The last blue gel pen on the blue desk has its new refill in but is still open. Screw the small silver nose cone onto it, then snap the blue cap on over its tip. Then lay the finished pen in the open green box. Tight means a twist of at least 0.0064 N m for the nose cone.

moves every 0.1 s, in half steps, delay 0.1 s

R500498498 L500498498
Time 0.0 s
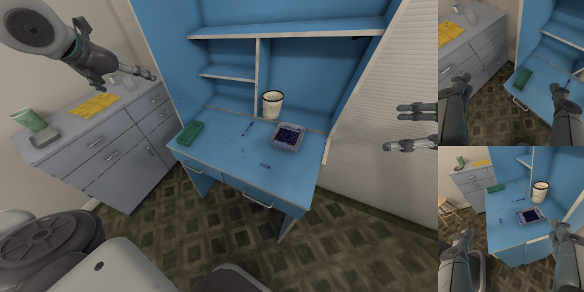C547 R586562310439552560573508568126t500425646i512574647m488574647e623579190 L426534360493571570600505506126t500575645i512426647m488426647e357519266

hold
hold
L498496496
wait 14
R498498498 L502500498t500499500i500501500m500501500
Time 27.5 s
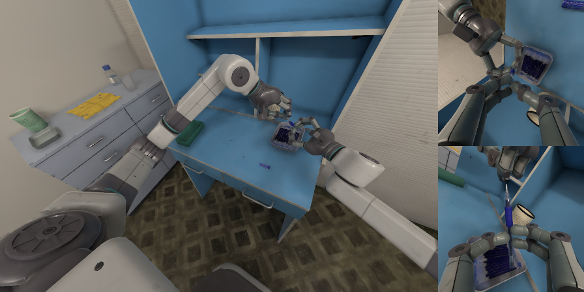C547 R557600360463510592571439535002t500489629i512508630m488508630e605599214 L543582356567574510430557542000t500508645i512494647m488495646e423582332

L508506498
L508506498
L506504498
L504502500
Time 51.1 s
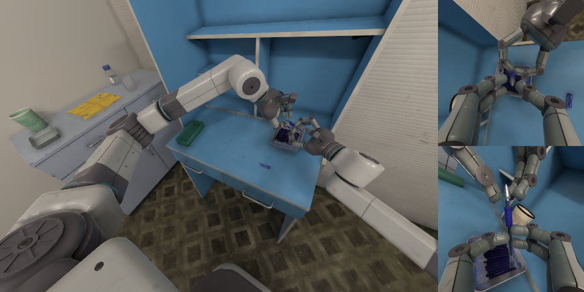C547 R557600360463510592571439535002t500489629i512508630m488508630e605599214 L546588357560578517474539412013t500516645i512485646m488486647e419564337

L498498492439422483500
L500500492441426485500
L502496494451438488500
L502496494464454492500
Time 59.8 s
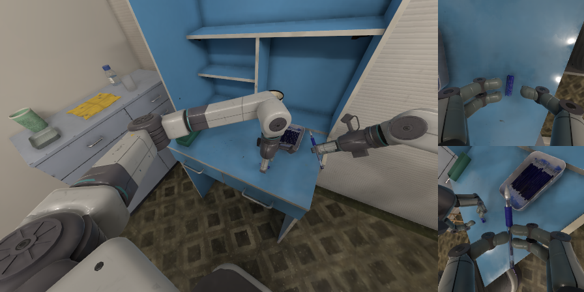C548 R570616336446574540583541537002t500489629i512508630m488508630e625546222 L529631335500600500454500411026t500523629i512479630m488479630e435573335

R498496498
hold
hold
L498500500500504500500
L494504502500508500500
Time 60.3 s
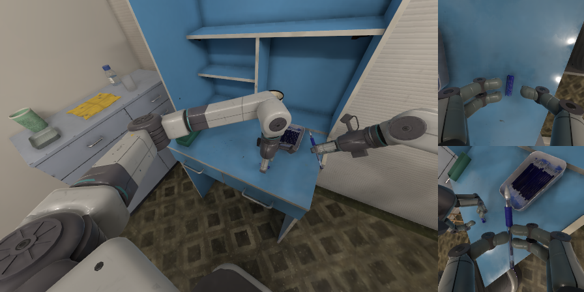C548 R570616336446574540583541537002t500489629i512508630m488508630e625546222 L529631335500600500453500412026t500523629i512479630m488479630e435573335

L492510504500508500500
L494514504500510500500
L496516502
L498514500500502500500
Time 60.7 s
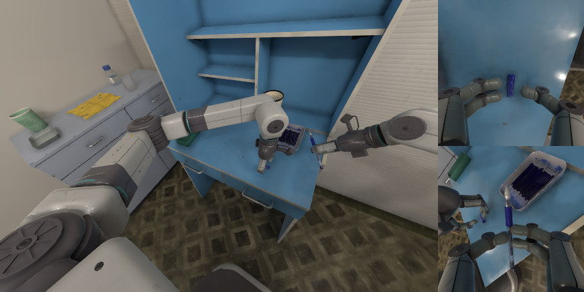C547 R568609336447574541584541535002t500489629i512508630m488508630e621539220 L526628337500600500445500416026t500523629i512479630m488479630e432568338

L498510498
L498506498
L500504498
L500500498
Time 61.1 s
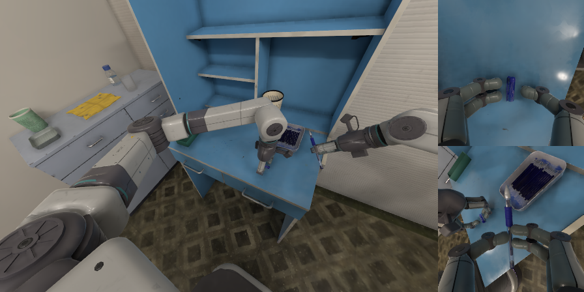C548 R569615336446574540583541537002t500489629i512508630m488508630e625546222 L528637337500600500447500415026t500523629i512479630m488479630e434575335

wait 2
Lt500496500i500503500m500503500
Lt500495500i500505500m500505500
Lt500495500
Li500505500m500505500
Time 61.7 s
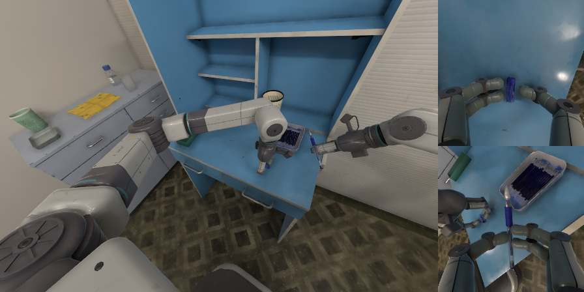C547 R568609336447574541584541535002t500489629i512508630m488508630e621539220 L526630337500600500445500416018t500518629i512483630m488483630e432569338

Lt500497500i500505500m500505500
Li500505500m500505500
Lt500497500i500505500m500505500
Lt500497500i500505500m500505500
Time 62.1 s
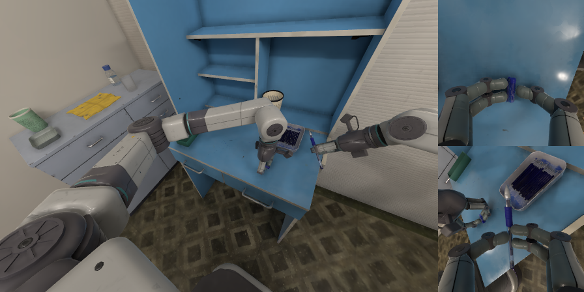C548 R570616336446574540583541537002t500489629i512508630m488508630e625546222 L528637336500600500447500415011t500516629i512488630m488488630e434575335

Lt500501500i500502500m500502500
Lt500498498i500502498m500502498
L498500498t500496498i500503499m500503499
Li500502499
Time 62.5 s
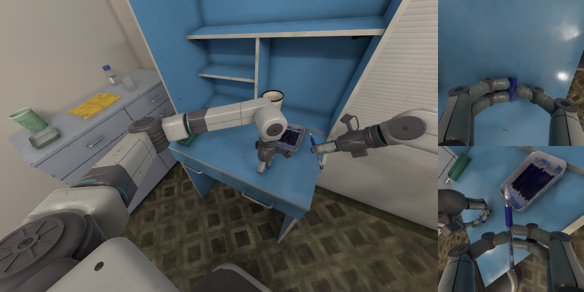C547 R568609336447574541584541535002t500489629i512508630m488508630e621539220 L526630337500600500445500416008t500515629i512490630m488490630e432569338

Lt500496499i500503499m500503499
L498500498
Li500504498m500504497
Lt500496499
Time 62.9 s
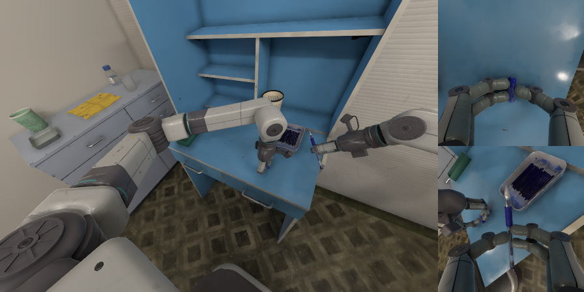C547 R568609336447574541584541535002t500489629i512508630m488508630e621539221 L526630337500600500445500416007t500513628i512490630m488490631e432569338

hold
Lt500495498i500505498m500505497
hold
Lt500495498i500506497m500507496
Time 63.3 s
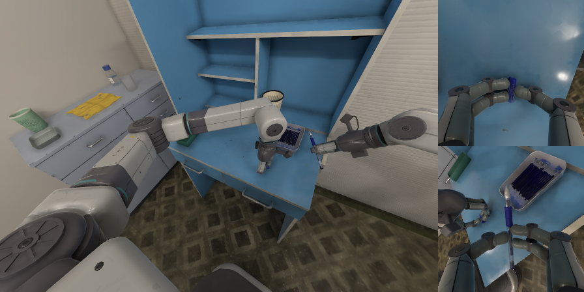C547 R568609336447574541584541535002t500489629i512508630m488508630e621539221 L526630337500600500445500416006t500513628i512490630m488490631e432569338

hold
Lt500495498i500507496
hold
L500498498t500494498i500508496m500508495
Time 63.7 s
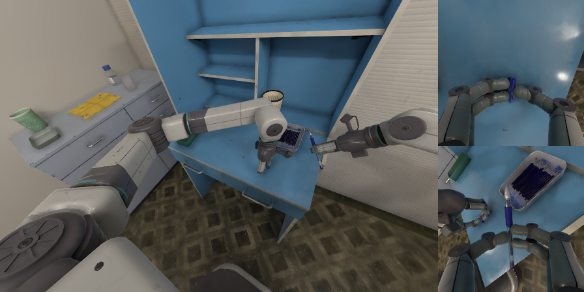C547 R568609336447574541584541535002t500489629i512508630m488508630e621539221 L526630337500600500445500416005t500512627i512490630m488490631e432569338

L500492498
L498484498500498500500t500493498i500509495m500509494
R496496500e494498510 L498472498502488494500
R494496502 L498462498506476490500
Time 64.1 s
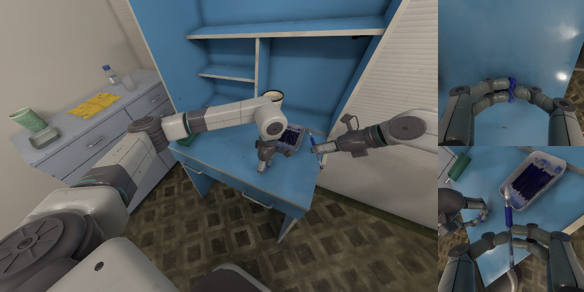C548 R569616336446574540583541537002t500489629i512508630m488508630e625546222 L528635336500600500449500414005t500512628i512490631m488490631e433575335

R490496504 L498454500506466486500t500492497i500510493m500511493
R490498504 L500448502506460482500
R490498506 L506450510504458478500
R490498506 L512456516500458478500t500491496i500511492m500512492
